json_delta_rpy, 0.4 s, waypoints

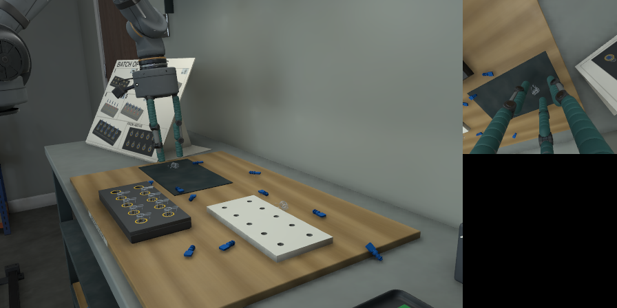R 536 97 48, 3 -10 -99, -25 96 -11, 44. Base. Camera 223 -794 278, 47 85 -25, 87 -49 -4

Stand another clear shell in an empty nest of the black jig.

{"arm": {"position": {"x": 1.3, "y": -4.3, "z": -8.5}, "rotation": {"roll": -0.5, "pitch": 0.2, "yaw": 1.9}, "grip": 0.25}}
